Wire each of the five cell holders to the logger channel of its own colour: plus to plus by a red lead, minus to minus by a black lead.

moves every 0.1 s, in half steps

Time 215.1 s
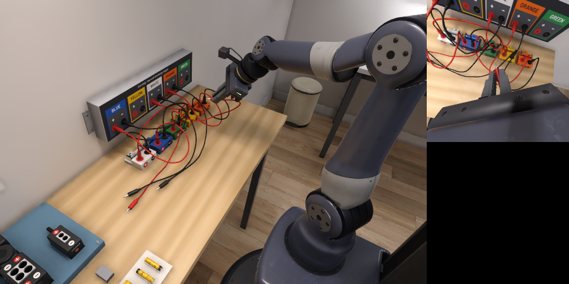C542 R507618437445579528503468595010e576539351

R481484608511528501500
R466492602511528501500
R452502597512526502500
R445512591511526504500
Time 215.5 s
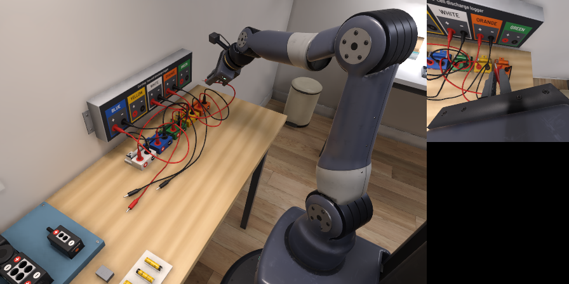C542 R500616460453576545523461589010e568542365

R443530581510526503500
R445546565511524501500
R456556542510520503500
R470554520508516502500
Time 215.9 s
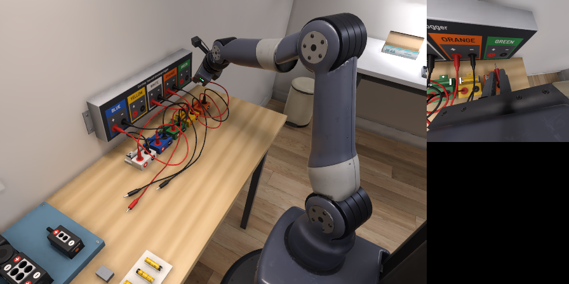C542 R489625474461571558539456581010e557548377

R478540511
R479520509502504501500
R485506506
R492500502
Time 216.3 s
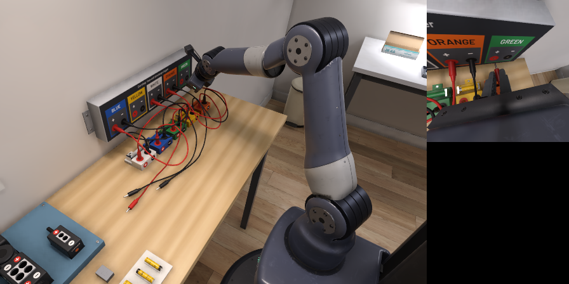C542 R485631477463570561543455578010e552551381

hold
R500498500
hold
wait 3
R496500503
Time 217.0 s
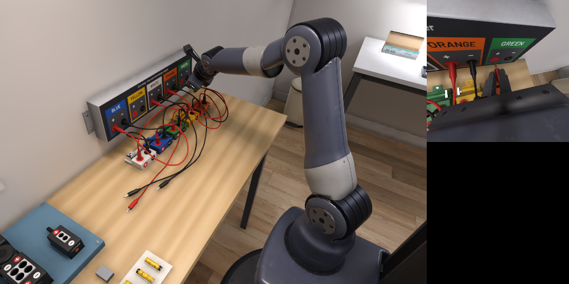C542 R484631477463570561543455578010e552552381

R492502507
R490502506
R490498506
R490498506
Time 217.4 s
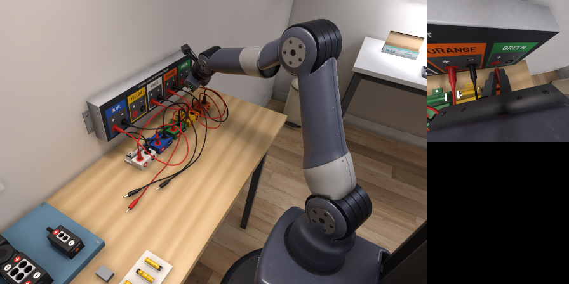C542 R482631478463570561543455578010e551553382

R490498506
R487498507
R483498509
R481498510
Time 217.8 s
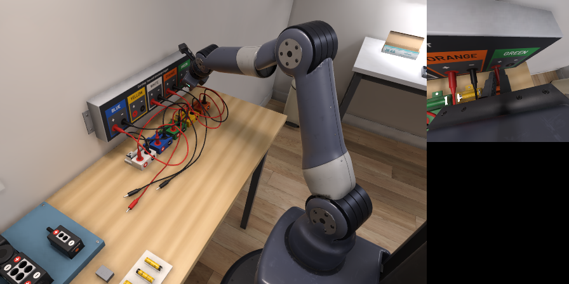C542 R480631479464571561543455578010e549554384

R477498512
R480500512
hold
R490500506
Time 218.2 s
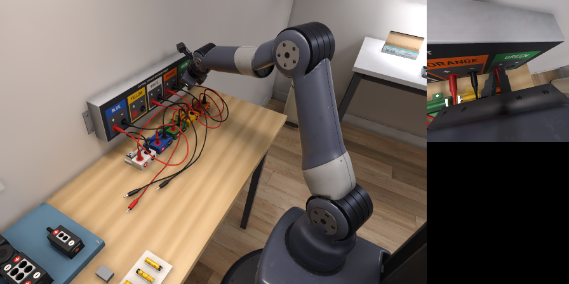C542 R479631480465571561543455578010e548555384

R497500501
R499500502
hold
R497498501
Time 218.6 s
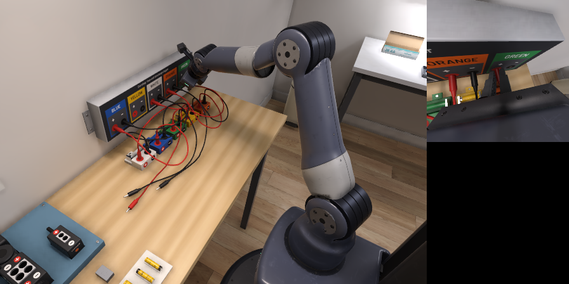C542 R479631480464571561543455578010e549555384

hold
R500500500500500500500
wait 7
R501498498500500500510
R501498498500500500507
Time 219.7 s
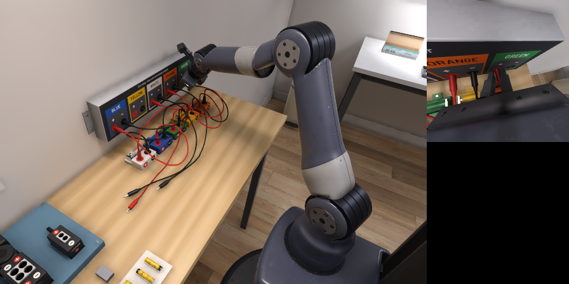C542 R479631480464571561543455578018e549555384

hold
R499490497
R493476492502500501513
R490462476499496502500
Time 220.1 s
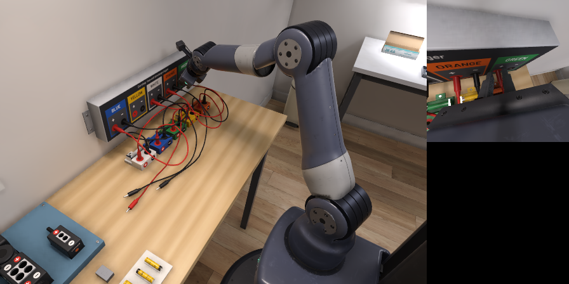C542 R478628478463570561543455578025e549554383

R491450458496488500500
R497450436494482499500
R505464413491478500500
R513478399489476499500
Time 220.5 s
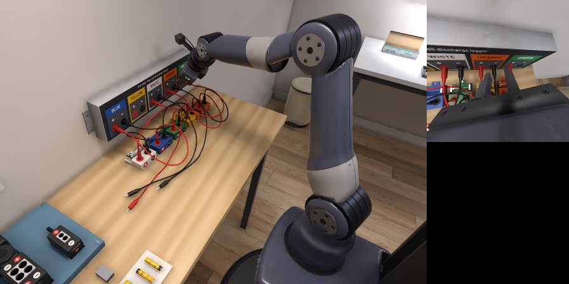C542 R478619463456573551531459586030e555548374

R518490393489474499500
R520500394488474498500
R523502394487476499500
R521502393488474500500
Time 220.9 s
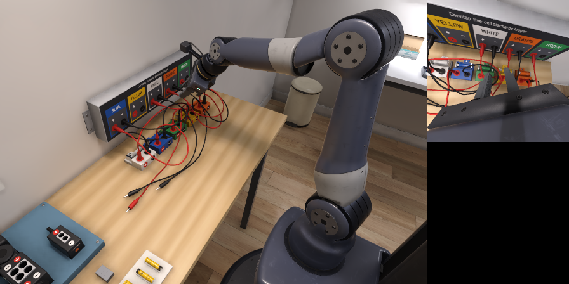C542 R482619439448578536514466593030e564542362

R521502393489474499500
R518504393488474498500
R512502392488474498500
R498502393488474498500
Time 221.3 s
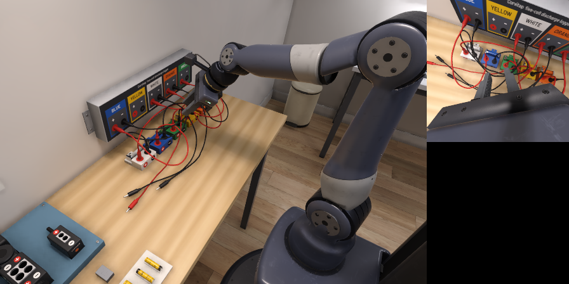C542 R485619415443580519495474596030e573539351

R482504393487474499500
R464504400488474500500
R447502406489474499500
R437504412488474498500
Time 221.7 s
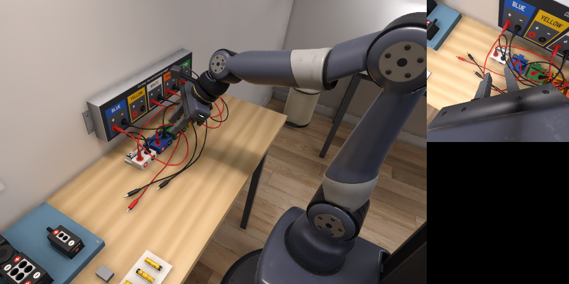C542 R476620394442582501476482595030e574539348

R430504417487474499500
R429504421488474500500
R429508421489474499500
R434526429489476499500
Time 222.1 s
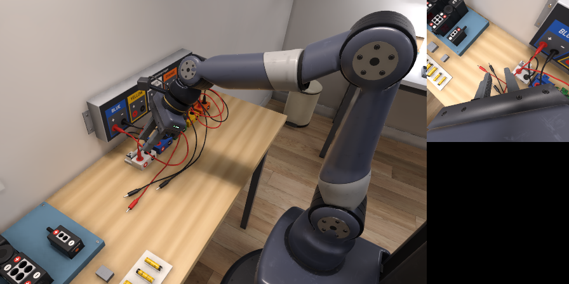C542 R461621376445582483457490590030e565540351

R441550437488476500500
R457574453488476500500
R477588476488476500500
R491588491491478500500
